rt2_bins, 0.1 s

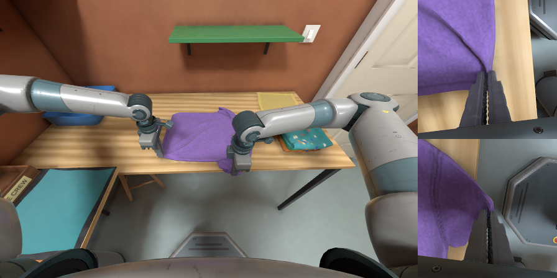R 411 -106 26, 0 0 -100, -100 0 0, 3. L 502 219 23, 0 0 -100, -100 1 0, 4. Base. Head 0 49. Camera 133 0 552, 66 0 -75, 0 -100 0

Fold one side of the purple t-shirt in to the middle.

0 127 128 128 128 128 129 244 126 128 128 128 128 128 255 128 128 128 128 128
